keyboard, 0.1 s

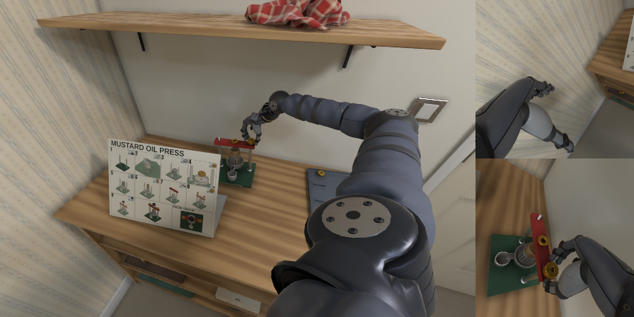R 57 475 666, 1 100 0, -67 1 74, 37, tips 15 21 124, 24 72 125, 6 73 125, -10 40 66, -21 40 59. L -543 241 75, 0 100 0, 73 0 -68, 96, tips 15 12 123, 21 -106 124, 4 -106 125, -13 -107 122, -28 -104 102. Base. Head -47 41. Camera 669, 0 66 75, 100 0 0

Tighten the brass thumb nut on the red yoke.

R> q8 x1
